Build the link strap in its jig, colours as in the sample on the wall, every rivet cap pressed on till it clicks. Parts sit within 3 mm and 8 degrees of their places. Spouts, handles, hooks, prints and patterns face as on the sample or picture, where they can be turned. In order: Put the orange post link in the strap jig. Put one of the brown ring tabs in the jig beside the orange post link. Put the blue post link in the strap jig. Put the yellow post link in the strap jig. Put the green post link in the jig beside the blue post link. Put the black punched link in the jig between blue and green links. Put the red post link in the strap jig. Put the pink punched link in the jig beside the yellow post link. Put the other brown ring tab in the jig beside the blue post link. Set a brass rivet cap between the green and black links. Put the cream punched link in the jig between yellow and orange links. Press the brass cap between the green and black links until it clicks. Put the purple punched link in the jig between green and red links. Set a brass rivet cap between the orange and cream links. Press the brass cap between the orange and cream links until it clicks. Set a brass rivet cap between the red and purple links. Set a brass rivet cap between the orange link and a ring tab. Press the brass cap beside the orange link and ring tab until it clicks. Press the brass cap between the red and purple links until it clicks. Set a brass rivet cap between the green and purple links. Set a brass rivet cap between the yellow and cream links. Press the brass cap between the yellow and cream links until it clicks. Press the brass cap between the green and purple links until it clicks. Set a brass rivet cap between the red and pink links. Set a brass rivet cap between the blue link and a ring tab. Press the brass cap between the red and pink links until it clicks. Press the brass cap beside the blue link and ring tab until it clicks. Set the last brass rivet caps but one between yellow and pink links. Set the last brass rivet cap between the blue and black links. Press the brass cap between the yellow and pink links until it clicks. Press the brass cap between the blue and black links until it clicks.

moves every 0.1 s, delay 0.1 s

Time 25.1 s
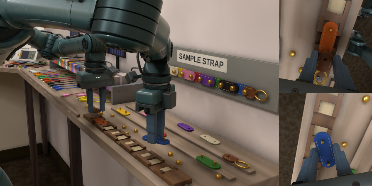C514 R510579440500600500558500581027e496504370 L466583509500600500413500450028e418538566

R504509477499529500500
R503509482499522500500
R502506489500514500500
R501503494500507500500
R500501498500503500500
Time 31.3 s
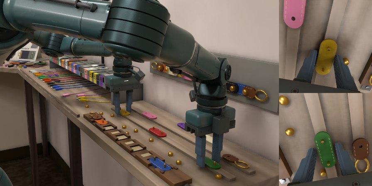C514 R541589433500600500587500549032e499508376 L487589527500600500413500451028e422535565

hold
hold
R500495500 L500495500
R500487500 L500487500
R497481502 L500481496
R490480505 L499480488
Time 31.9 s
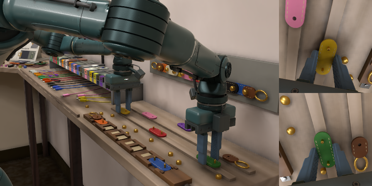C514 R541587433500600500587500549027e499508375 L487587527500600500413500451027e422534566

R478486509 L496486475
R464495515 L494495462
R454501519 L492501451
R447503521 L492503444e518507474
R446503521 L492503444
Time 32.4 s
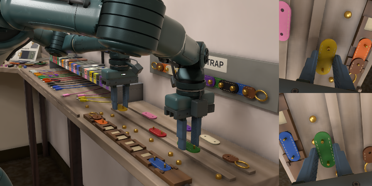C514 R524581440501600500587500549027e497507372 L484582509500600500413500451027e429535558

R449503520 L492503446
R458503517 L493503454
R469502513 L495502466
R482501508501499501500 L497501480
hold
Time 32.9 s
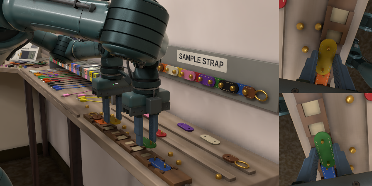C514 R503583448501600499587500549027e499509375 L481583487500600500413500451027e435538546

R499500501 L500500498
R500500500
hold
R500503499499500501500 L500503501500500501500
R500507499498501502500 L499507501500500503500
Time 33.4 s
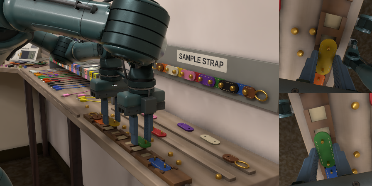C514 R501583449500600500587500550027e499509376 L480583485500600500413500451027e435538545

R499511498497501503500e504501509 L499510501499500504500
R499512498496500503500 L498511501499499505500
R500510499497500502500 L499510501499499504500
R500508499 L499507500
R500505500 L501504500
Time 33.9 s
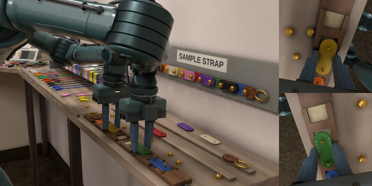C514 R501588448495600495587507549027e500510379 L480588486493600499413493451027e435540543

R501503502 L502502500
R501503503 L504502500
R501503504 L505502499
R501504503501500499500 L504502500501500499500
R501502502503500498500 L502502500501500496500
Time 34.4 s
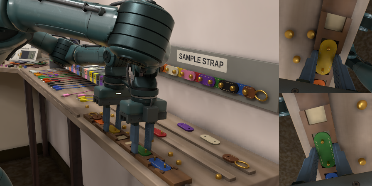C514 R501589449495600495587507549027e501511380 L480589485493600499413493451027e435540543

R500502501504500497500 L501502500500500494500
R500502500504500497500 L500502500500500495500
R500502499503500498500 L499501500501500497500
hold
L500501500
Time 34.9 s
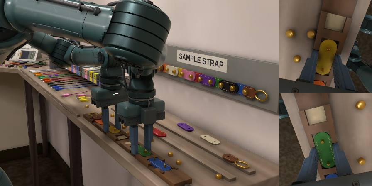C514 R502589449500600500587500549027e499511377 L480589485500600500413500451027e434541544

R500502499500500500500
hold
hold
R500495499
R500488499
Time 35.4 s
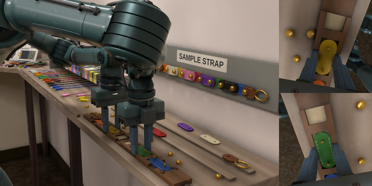C514 R501589449500600500587500549027e499511377 L480589485500600501413500451027e434541544

R500484500 L500501500499500499500
R500484500
R500490500
hold
hold
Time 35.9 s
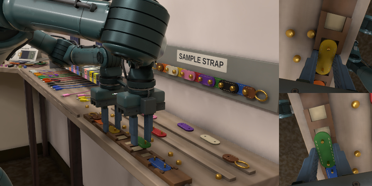C514 R501583448500600500587500549027e499509375 L480589485500600500413500451027e434541545

R500505501500500502500
R499511501499500504500
R499514500499500505500
R499513500500500504500
R499510500500500503500
R499506500
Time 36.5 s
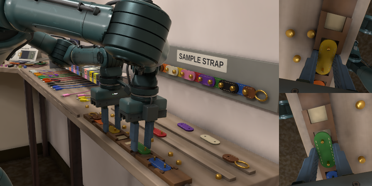C514 R501588449494600500587505549027e499511377 L480589485500600500413500451027e434541544

R501505500
R502505499
R504505499
R505506499500500499500
R503506499501500497500
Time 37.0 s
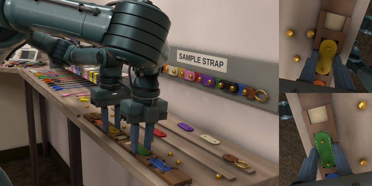C514 R501588449492600499587507549027e500511377 L480589485501600500413501451027e434541544

R502504500501500495500
R501504500501500495500
R499504500500500496500
R499503500500500497500
hold
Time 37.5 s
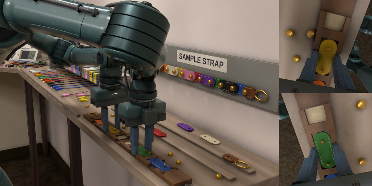C514 R502589448498600501587501549027e499511377 L480589485500600500413500451027e434541544

hold
R499496500
R499489500
R500483500
R501483500
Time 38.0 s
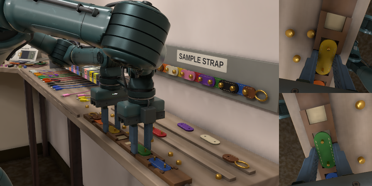C514 R501588449500600501587500549027e499511376 L480589485500600500413500451027e434541544

R501489500e501492500
hold
hold
hold
R499506499499500502500
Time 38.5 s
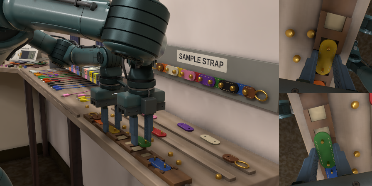C514 R502583448500600501587500549027e499508375 L480589485500600500413500451027e434541544

R499511499497500503500
R500514499496500503500
R500513499497500503500
R500510499
R500507499
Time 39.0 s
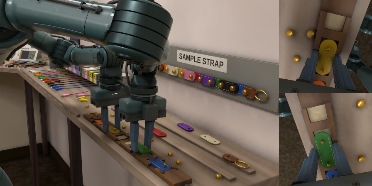C514 R501588448495600497587506549027e500510378 L480589485500600500413500451027e434541544

R501505501
R501505502
R502505504500500500500
R502506505
R501505503502500498500
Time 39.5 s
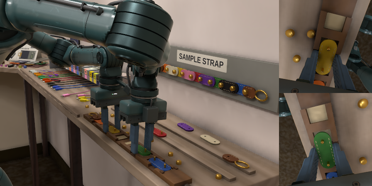C514 R501589449495600496587507549027e501511379 L480589485501600500413501451027e434541544

R501504502504500497500
R500504500504500497500
R500504499504500498500
hold
hold
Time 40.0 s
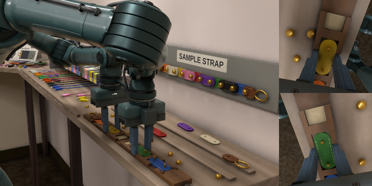C514 R502590449499600501587500549027e499511377 L480589485500600500413500451027e434541545

R500500500500500500500
hold
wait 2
R501500500500500500510 L500501500500500500510
R501500500500500500507 L500501500500500500507
hold
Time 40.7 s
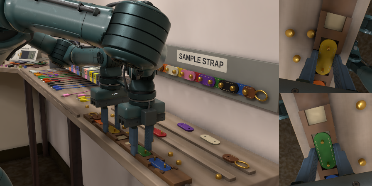C514 R502590449499600501587500549034e499511377 L480590485500600500413500451034e434541544

L501500500
hold
R500495500 L500493501
R501488500 L499486502
R510484504 L495484510
R521484509500500500507 L490488519500499500503
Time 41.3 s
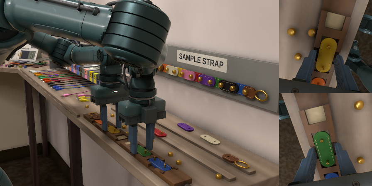C514 R502588449499600501587500549034e499510376 L480587486500600500413500451034e434540545

R534485515499500499500 L484494532500498500500
R543487519 L479498543500498501500
R544488520 L473500553500498501500
R537491517 L470500559500498500500
R524494511499501499500e507495516 L467500562500498500500
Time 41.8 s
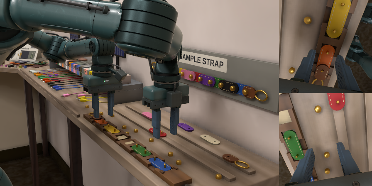C514 R519580456499600501587500549041e503509384 L471584504500600500414500448037e423539561

R512497505 L467499563500498501500
L468499563500498501500
R501500500 L468499563500498500500
R500500500 L468500562500498500500
L468500563501498501500
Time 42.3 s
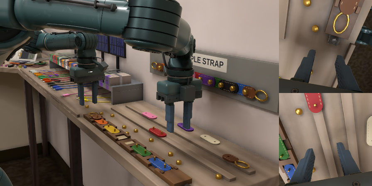C514 R526578459500600500587500549041e505507389 L455583537500600499416500445037e394533582

L468500563501498501500
L468500562500498500500
L468500563500497500500
L468499563
L468499563500498500500
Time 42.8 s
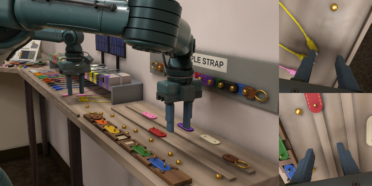C514 R526578459500600500587500549041e505507389 L438583569500600500419500442037e365519588

L468499562500498500500
L468500562500498500500
L468500563500498500500
L468500563501498500500
L468499563501498500500
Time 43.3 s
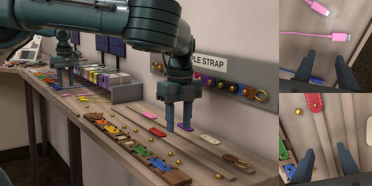C514 R526578459500600500587500549041e505507389 L421583602500600499421500439037e350509587

L469499561500498500500
L470499558500498500500
L475500549501498500500e509502504
L480500540501498500500
L487500527
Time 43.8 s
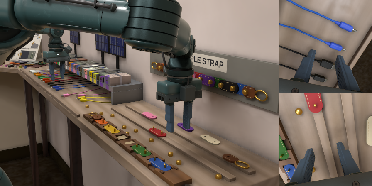C514 R526578459500600500587500549041e505507389 L406583633500600499423500436037e350508587

L492501516
L497500508
hold
L500500500
hold
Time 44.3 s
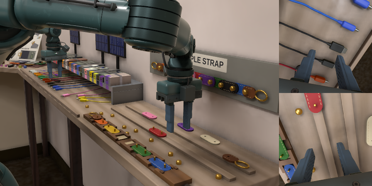C514 R526578459500600500587500549041e505507389 L402583641500600500424500435037e352509587

hold
B500503500
B500510500
B500518500
B500525501
B500530501
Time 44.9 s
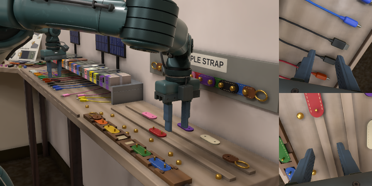C514 R523578463500600500587500549041e502507394 L399583646500600500424500435037e349509593

L500500500 B500533500
B500532500
B500530500
B500525501
B500518500
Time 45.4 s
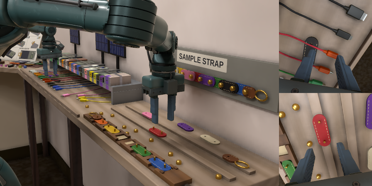C514 R516578477500600500587500549041e496507406 L392583659500600500424500435037e342509604

B500509500
hold
hold
hold
hold
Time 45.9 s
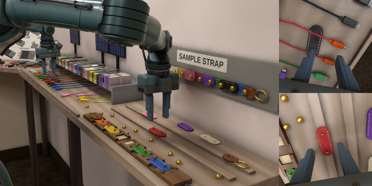C514 R514578481500600500587500549041e493507410 L389583663500600500424500435037e340509609

hold
hold
R500506500 L503504503
R499512499 L507509506
R499518499 L512514508500501500500
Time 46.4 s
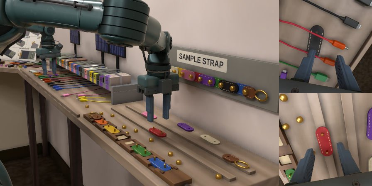C514 R513580481500600500587500549041e493508411 L390585664500600500424500435037e342511609

R500520499 L513516509
R499519499 L509516507
R499515500500499500500 L504514504
R499509500 L501509502
L500505501
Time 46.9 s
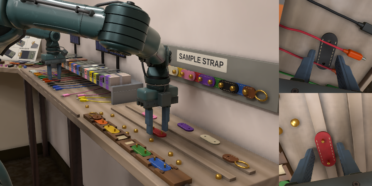C514 R513589481500600500587500550041e493512412 L394592667500600500423500436037e349516610

R501500500 L500502500
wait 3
L500501500
R500500500500500500479 L500500500500500501490
hold
hold
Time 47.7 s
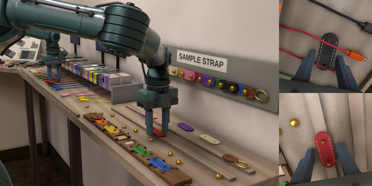C514 R513589480500600500587500549041e493512412 L394592667500600501423500436032e349516610

hold
hold
hold
R500498500
R500491500 L502500499500504500500
R499483500 L503500497500508500500
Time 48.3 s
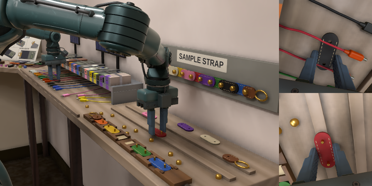C514 R513588480500600500587500549027e493512412 L394592667500600501423500436028e350516610

R493481497 L504500495499511500500
R485484492 L503499495500512500500
R473492484 L503498496504509502500
R462499478 L501496498508504504500
R458504476500500501500 L500495500510501506500
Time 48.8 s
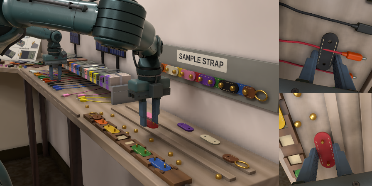C514 R505581476501600500587500549027e491508406 L396591665498600504413500450028e348515610

R462505478e488497476 L499494502511500507500
R473504485 L496494508509500505500
R485502492 L491494514505500503500
R494501497 L487492516
L487489513
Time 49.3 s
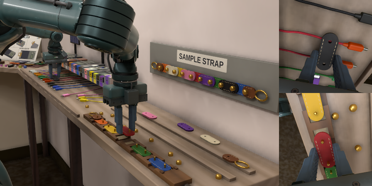C514 R491583468500600500587500550027e486508396 L394588669490598518413500450028e346513610

L488486506
L490486500
R500500500 L494491498
hold
hold
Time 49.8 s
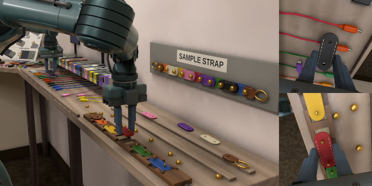C514 R491583468500600500587500550027e486508395 L389582671490598518413500450028e342510609

hold
R500504499499500501500 L505499491
R499509498498500503500 L510499480499500499500
R499511498497500503500 L516498467497500499500
R499511498497500503500 L521498458496500498500
R500509499 L524498451496500498500
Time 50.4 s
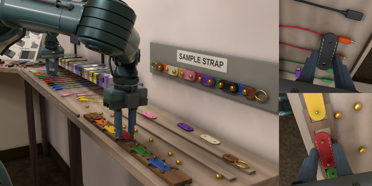C514 R491586467497600497587505549027e487509398 L394582661491598516413500450028e340509609

R500506500 L525498448496500497500
R501503501 L526497448495500497500
R501503503 L526497448495500498500
R501503504 L527498447495500498500
R502503504 L527498448495500498500
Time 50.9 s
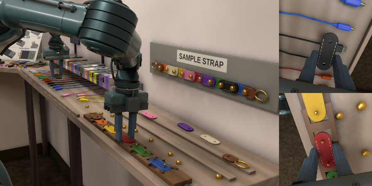C514 R490588467495600495587507549027e487510398 L405580636495599509413500451028e339508608

R501503502502500498500 L526497449495500497500e511504503
R501502501504500497500 L525497451496500497500
R500502500505500497500 L521498459496500498500
R499502499504500498500 L516499469497500499500
L508499484
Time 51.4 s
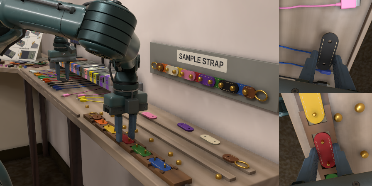C514 R491589468498600499587502549027e486511397 L418579611499600502413500451028e344511610

L503500493
R499502499500500500500 L501500499499500500500
hold
hold
hold
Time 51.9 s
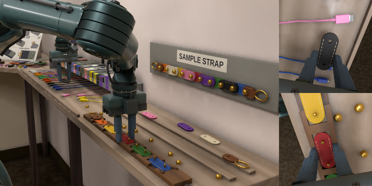C514 R491589468500600501587499549027e486511396 L420579606500600500413500450028e346513610

R500500500500500500500
hold
hold
L500500500
R500500500500500500510
R500500500500500500507
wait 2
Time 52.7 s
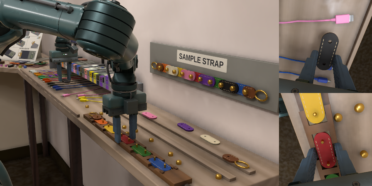C514 R491589468500600501587499549034e486511396 L420579606500600500413500450028e346513610

R500497500 L502500497
R500491499500499501500 L505500489
R502485499500497501500 L510501479
R504485501500492500500 L516501467
R506488503500485500507 L522501456
R508492504500477500500 L527501445
